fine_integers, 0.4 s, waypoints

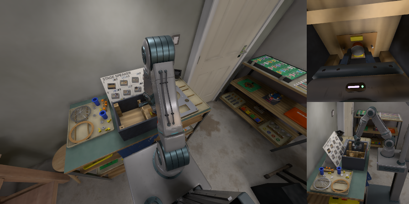R 428 -101 896, -1 -19 -98, 100 -2 -1, 39. Base. Camera -7 118 1598, 58 -27 -77, -42 -91 0
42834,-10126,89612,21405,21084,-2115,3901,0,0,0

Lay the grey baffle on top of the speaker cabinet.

42841,-10093,89617,21410,21082,-2117,5401,-8,1,5
